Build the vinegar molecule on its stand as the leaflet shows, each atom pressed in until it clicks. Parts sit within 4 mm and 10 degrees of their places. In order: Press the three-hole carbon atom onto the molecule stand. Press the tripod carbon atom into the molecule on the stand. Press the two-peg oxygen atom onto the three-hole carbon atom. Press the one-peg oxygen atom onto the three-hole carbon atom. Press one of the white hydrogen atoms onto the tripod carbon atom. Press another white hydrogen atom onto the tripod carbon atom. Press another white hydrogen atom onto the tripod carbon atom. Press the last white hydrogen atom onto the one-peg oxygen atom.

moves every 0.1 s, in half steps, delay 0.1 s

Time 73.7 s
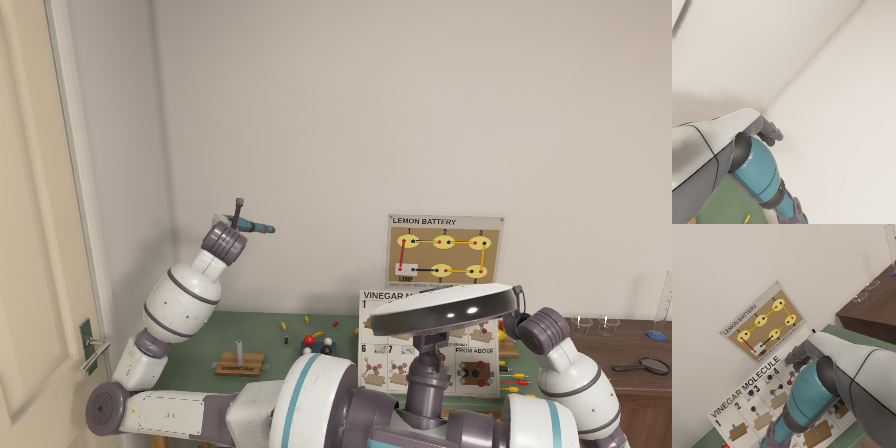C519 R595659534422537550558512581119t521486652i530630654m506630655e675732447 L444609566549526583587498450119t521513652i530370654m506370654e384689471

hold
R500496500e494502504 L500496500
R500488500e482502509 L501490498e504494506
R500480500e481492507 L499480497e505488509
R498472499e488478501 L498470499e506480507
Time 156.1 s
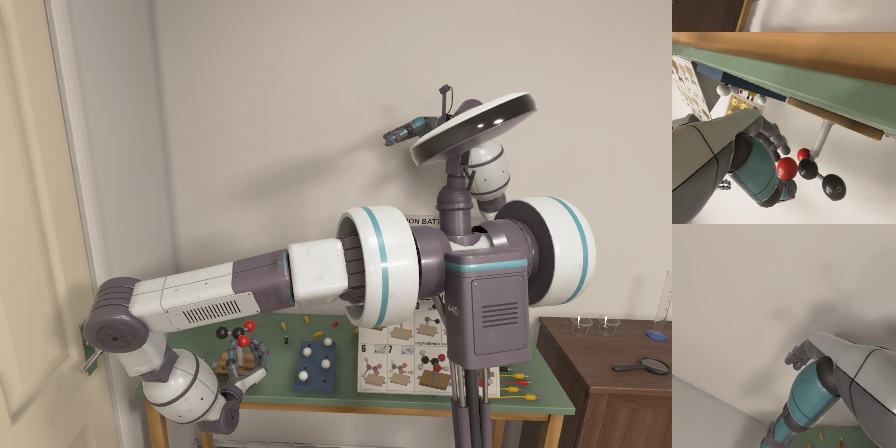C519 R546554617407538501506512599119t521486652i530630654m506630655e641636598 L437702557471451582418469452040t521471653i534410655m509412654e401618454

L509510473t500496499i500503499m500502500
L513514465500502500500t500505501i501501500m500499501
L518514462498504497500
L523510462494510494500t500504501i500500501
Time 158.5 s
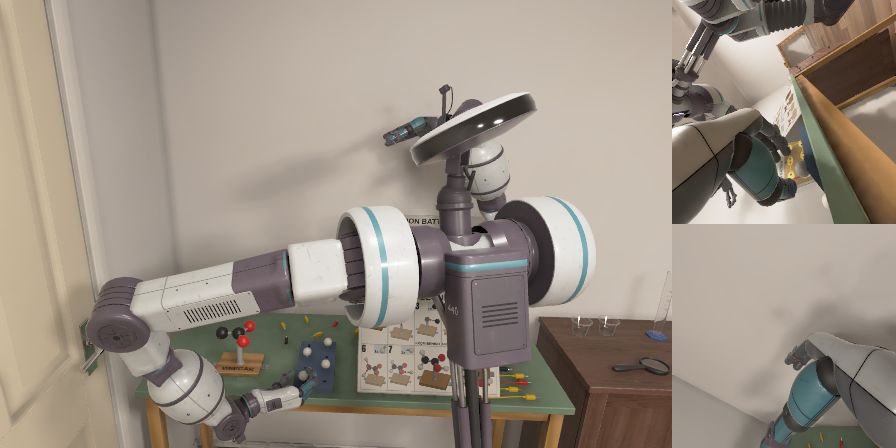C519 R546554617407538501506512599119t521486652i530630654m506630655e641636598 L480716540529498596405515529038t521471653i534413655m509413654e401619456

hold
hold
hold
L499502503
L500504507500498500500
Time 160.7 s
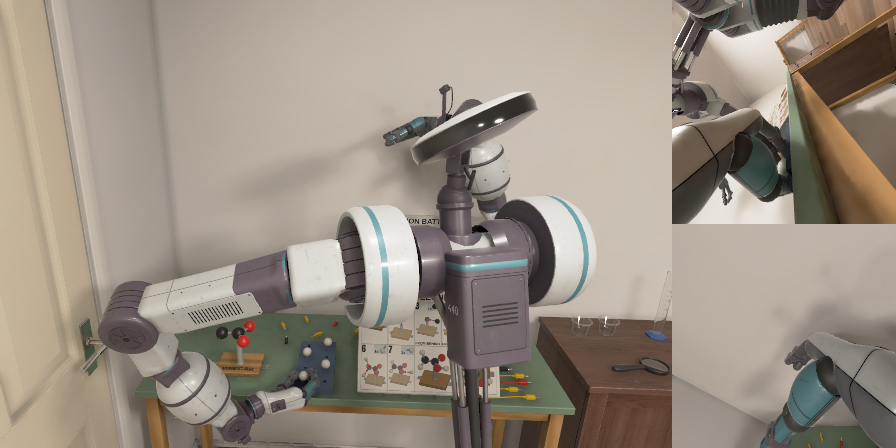C519 R546554617407538501506512599119t521486652i530630654m506630655e641635598 L481721546528497596405516528024t522464653i534421655m509418654e403625463

Lt500501499i500501499m500504500
Lt500501500m500505500
Lm500506500
Lm500505500
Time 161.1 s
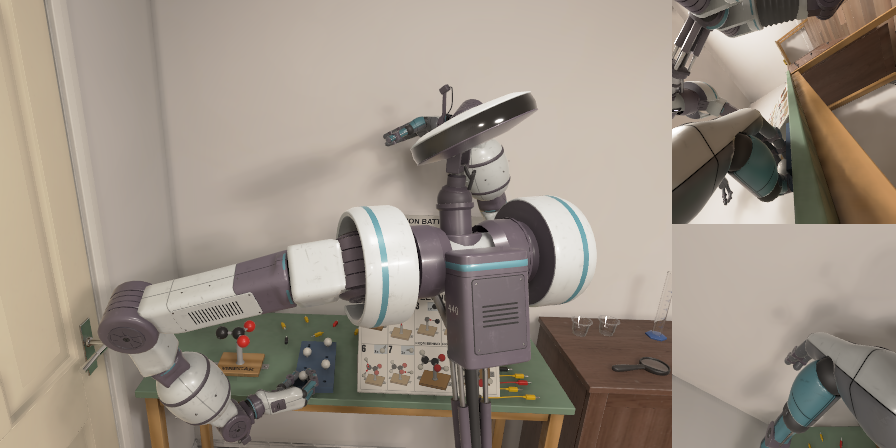C519 R546554617407538501506512599119t521486652i530630654m506630655e641636598 L481721546528498596405516528021t521465653i534423655m509424654e403625463

Lt500497499m500500499
Lt500493499i500502500m500500499
Lt500492498i500503500m500501499
Lm500503499
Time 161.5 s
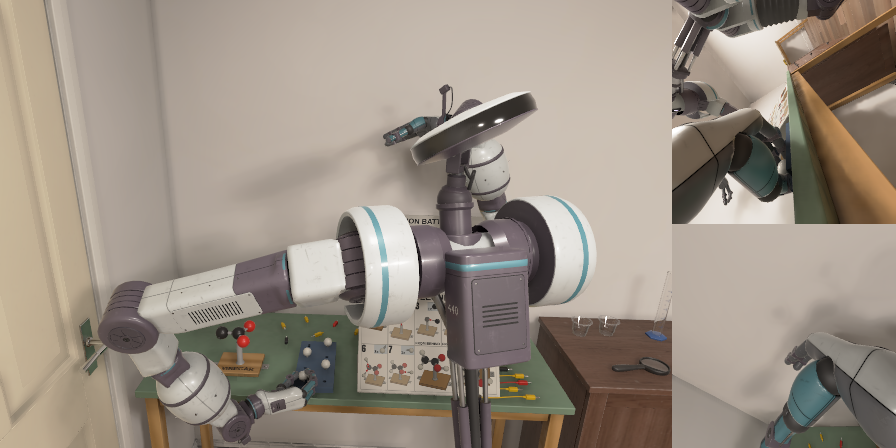C519 R546554617407538501506512599119t521486652i530630654m506630655e641636598 L481721546528498596405516528020t522464653i534423654m509425654e403625463

Li499504499
Lm500504499
hold
Lt501495499
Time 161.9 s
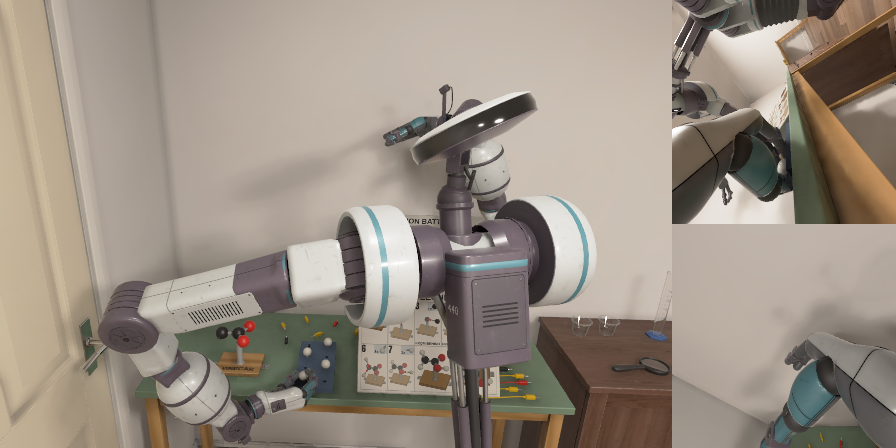C519 R546554617407538501506512599119t521486652i530630654m506630655e641636598 L481721546528498596405516528019t521463653i534423655m509425655e403625463

Lt501493499
L500496500t501486497i499507498m499507497
L500490500t502477493i499511496m499511495
L500480500t502475492i498513496m499512494
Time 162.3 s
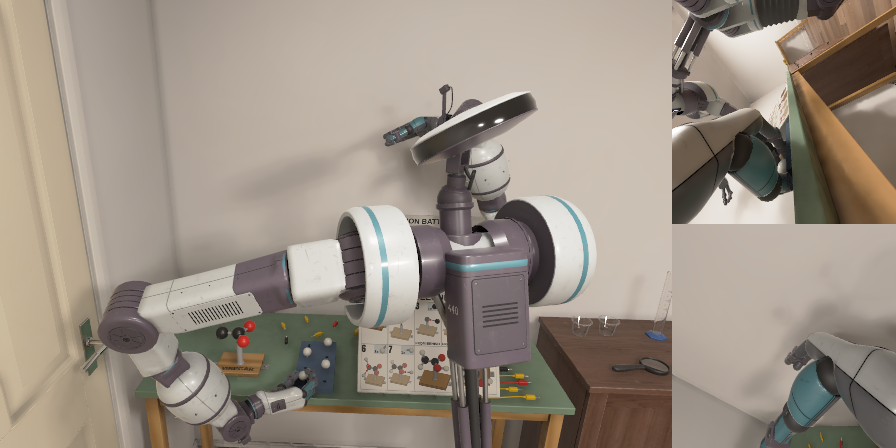C519 R546554617407538501506512599119t521486652i530630654m506630655e641636598 L481721546528498596405516528018t521463653i533423655m509426655e403625463

L500472500i498513496m499513495
L497462499493498500500
L496452498487496501500m499512495
L490442499481494503500t503475492
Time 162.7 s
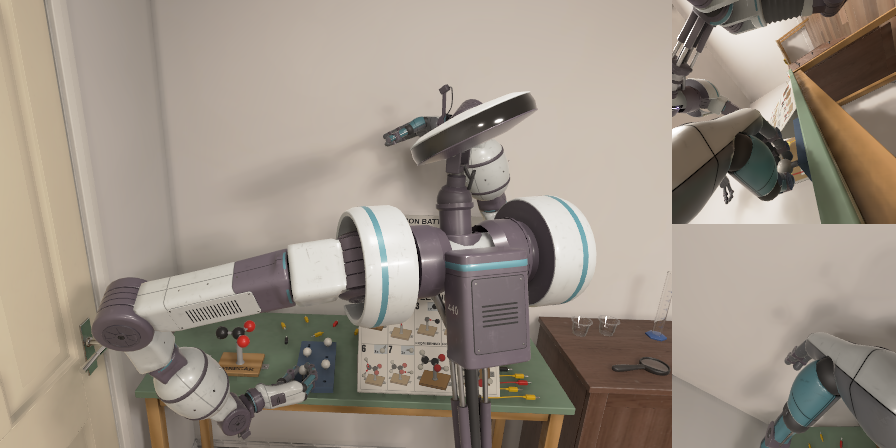C519 R546554617407538501506512599119t521486652i530630654m506630655e641636598 L481715546527500596405517527016t521462653i534424655m509426655e401620458

L487436501473494503500
L479432509467492504500
L474434515464492504500
L469438522464492504500t503472490i498514495m499513493
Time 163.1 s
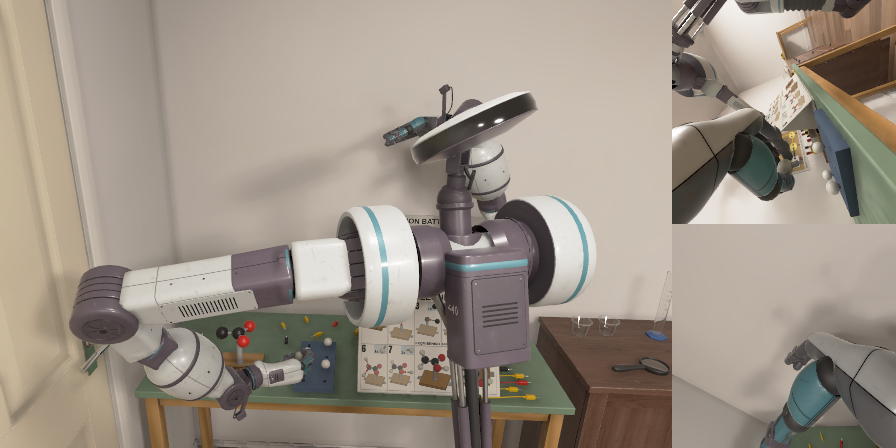C519 R546554617407538501506512599119t521486652i530630654m506630655e641636598 L477701547520523595403518516016t521462653i534424655m509426655e401602438

L463444528464492504500t503475492i498513496m499512494
L460452533464492504500
L457460537466492503500t504470490i497515495m500514494
L458466539469492503500t503474491i498513495m500512494
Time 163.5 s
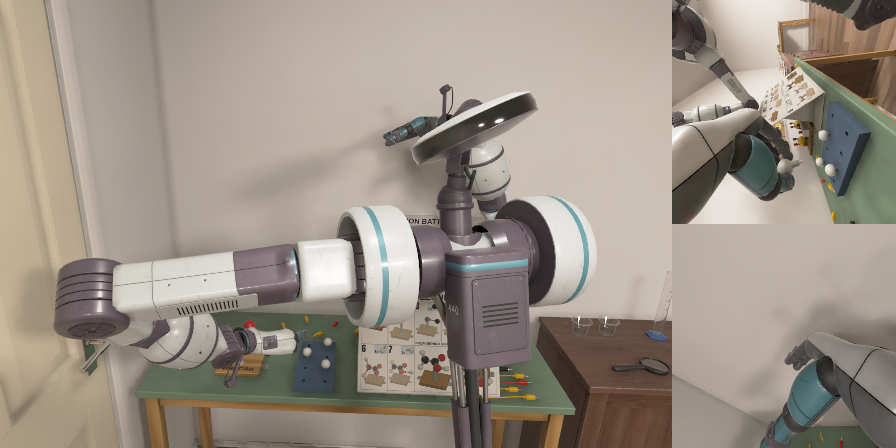C519 R546554617407538501506512599119t521486652i530630654m506630655e641636598 L470691552513545588402517506016t521462653i534424655m508427654e403596429

L461474535471492502500t504470489i497515494m499514493
Re501500502 L462478534471492502500t504466486i497518493m498516492e495484518
Re501502502 L462482537472492504500t504467487i497517494e493488526
L458482541469490503500t504469488i497516494m500515493
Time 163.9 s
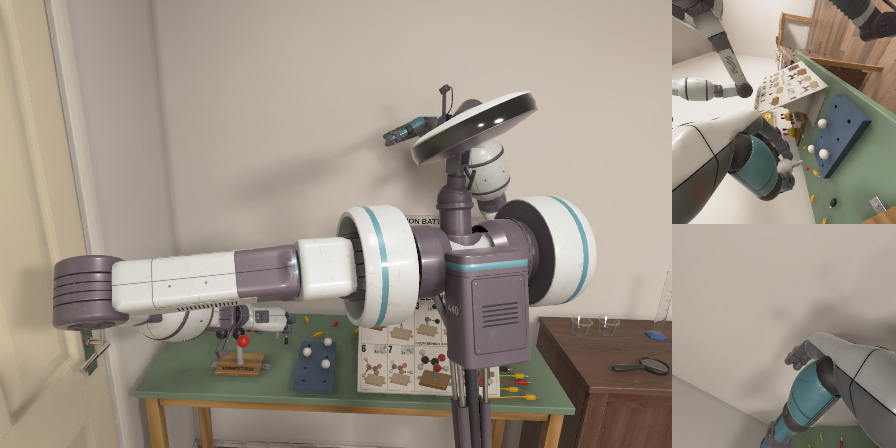C519 R546554617407538501506512599119t521486652i530630654m506630655e642635598 L462686559507563578401515497015t521461653i534424654m508427654e403593429

L453482545467490504500t504471490m501512495
L453488545467490504500t504468488i496519493m500514494
L453492545467490504500m500514493
L449494547464490504500
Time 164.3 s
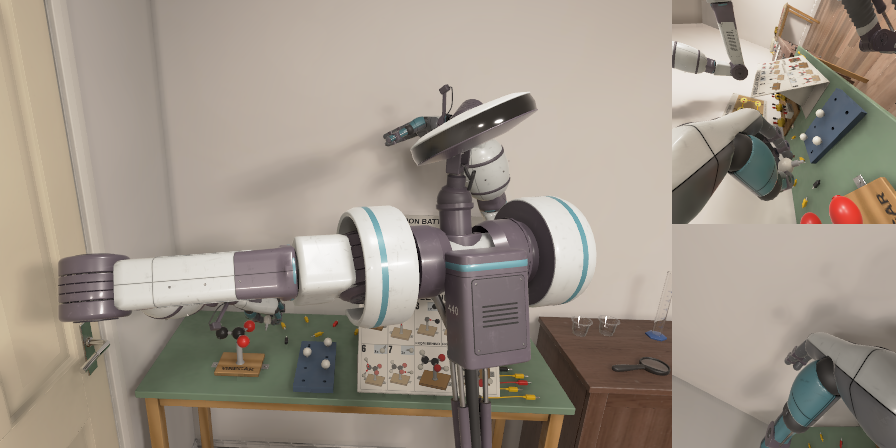C519 R546554617407538501506512599119t521486652i530630654m506630655e641635598 L452683568501579562401510488014t522460653i535423655m508428654e401595436

L446496549463488505500t504468487
L445500552463488505500
L445504552464490507500
L447508551464490507500
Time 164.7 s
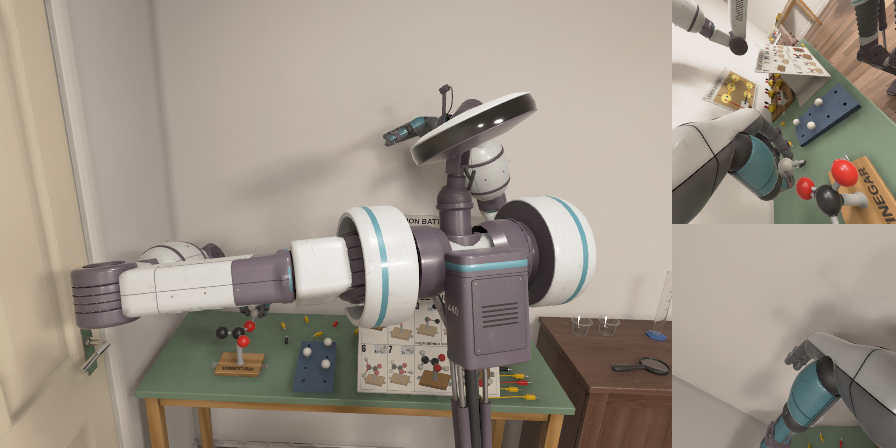C519 R546554617407538501506512599119t521486652i530630654m506630655e641635598 L440683578494592539402503479014t522460653i535423655m509428654e400604449

L448512548463490505500
L447518546463490505500
L448522545463490505500
L449528542464490507500
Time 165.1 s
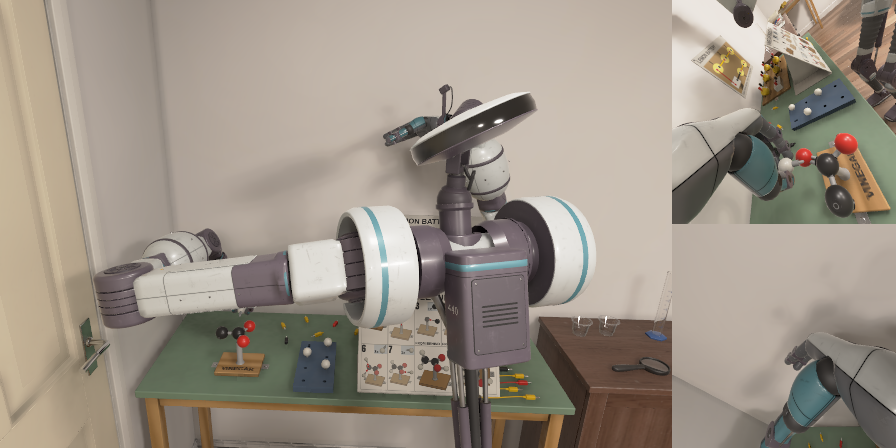C519 R546554617407538501506512599119t521486652i530630654m506630655e641635598 L428686587489599512404493472014t522460653i535423655m509428654e400614468

L450534537462490508500
L453540530462490508500
L461548520464492507500i496520492
L468554509464492507500
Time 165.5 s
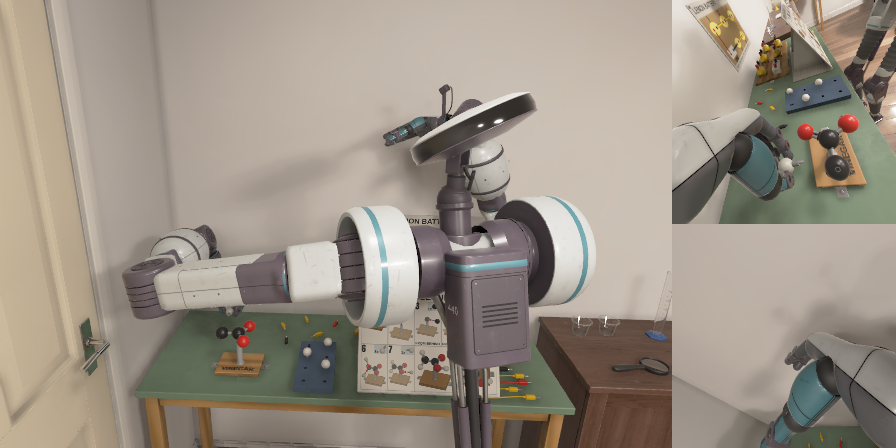C519 R546554617407538501506512599119t521486652i530630654m506630655e641635598 L417693594485598484407481468014t522460653i535423655m509428654e405621490

L475554497466492506500
L484550486468492506500
L493542478474494505500
L501528476481496503500
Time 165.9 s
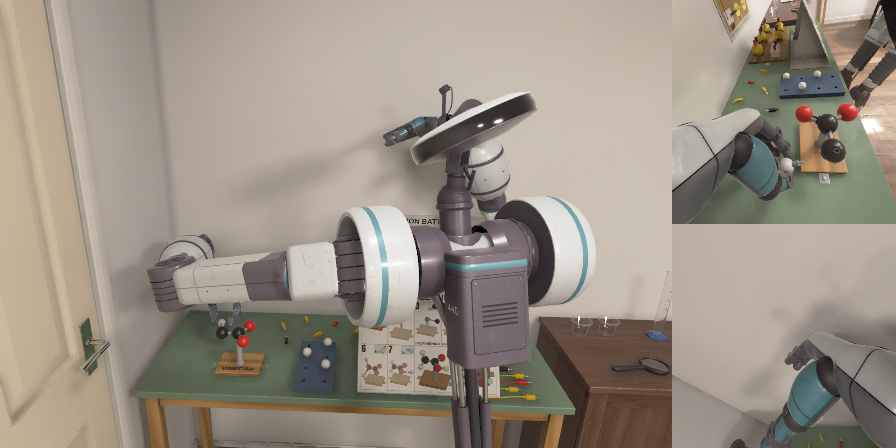C519 R546554617407538501506512599119t521486652i530630654m506630655e641635598 L411704593484590459410470468014t522460653i536424655m509428654e411626505

L503514479488498503500t503470489i495519493m499513494
L503504486t502476492i495516494m499509495
L502500492t502478493i495515495m499509496
hold
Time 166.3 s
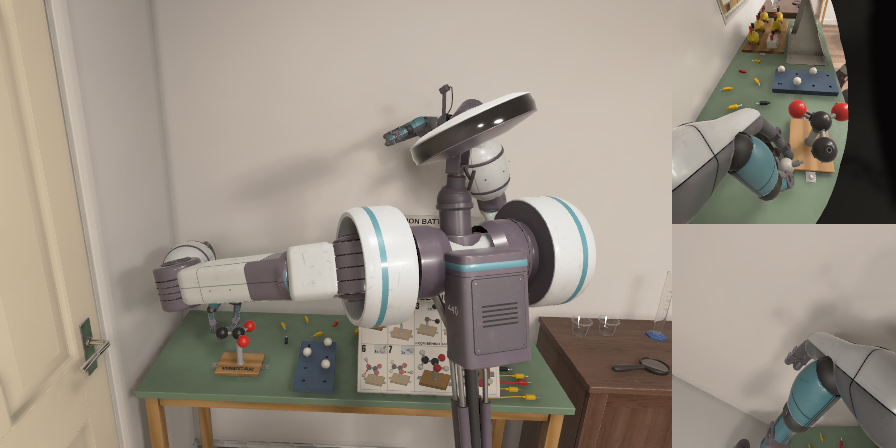C519 R546554617407538501506512599119t521486652i530630654m506630655e641635598 L411707589483585450411465470014t522461653i536424655m509428654e412627506

L502500499
hold
hold
hold
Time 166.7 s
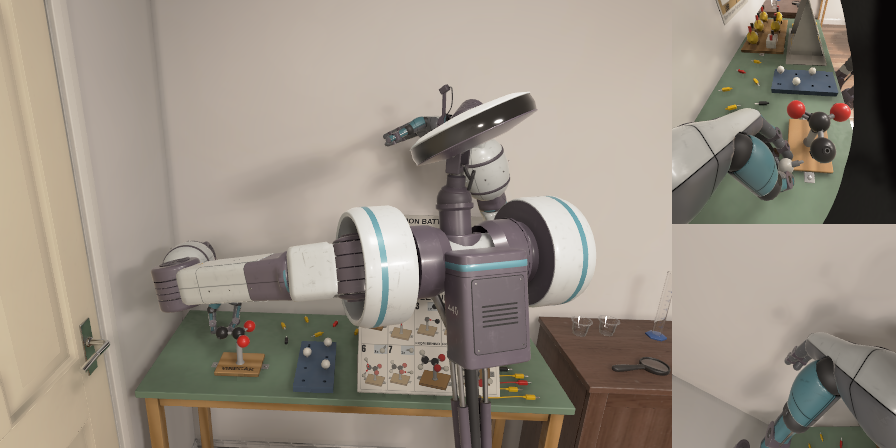C519 R546554617407538501506512599119t521486652i530630654m506630655e641635598 L411707588483585450411465470015t522461653i534423655m508428654e412627506

L502498499498496501500
L502498496498490504500
L503496493497488507500
L503494491497486507500
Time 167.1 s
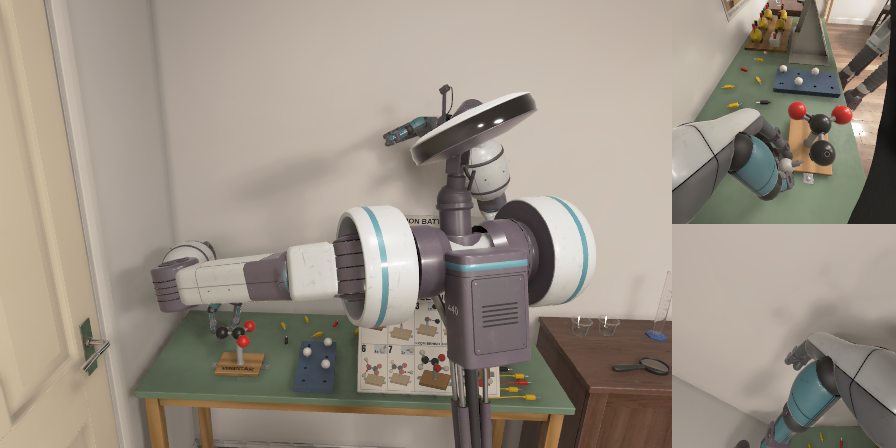C519 R546554617407538501506512599119t521486652i530630654m506630655e641635598 L411707588484584448414462466015t522461653i534423655m508428654e412627505

L502496492
L500498493499496503500
hold
hold
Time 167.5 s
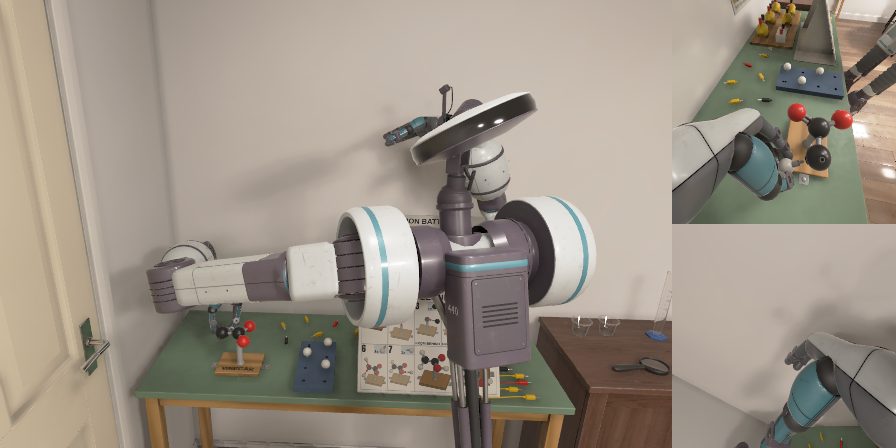C519 R546554617407538501506512599119t521486652i530630654m506630655e641636598 L412706586484583446417459462015t522461653i534423655m508428654e410626502

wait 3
L502498499
L502498496
L503496493i497517494m500508497
L503494493
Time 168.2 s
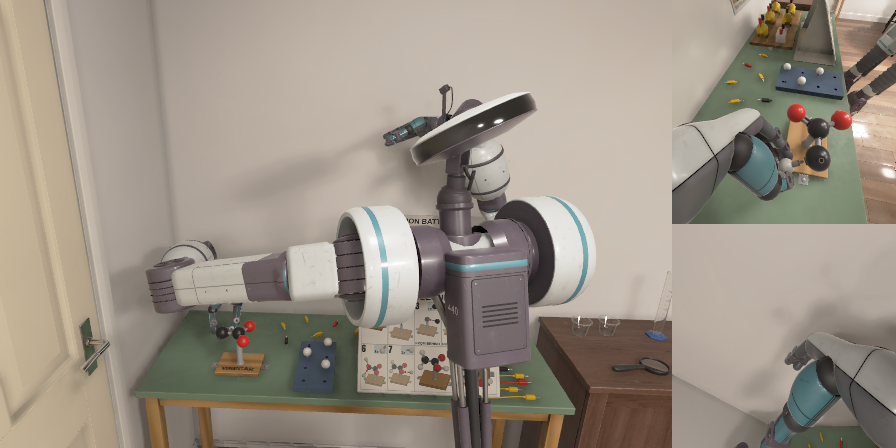C519 R546554617407538501506512599119t521486652i530630654m506630655e641635598 L412706586484583446417459462015t522461653i534423655m508428654e410626502

L503494493
L501496494
L501498494t503476492i496517494m500509496
hold
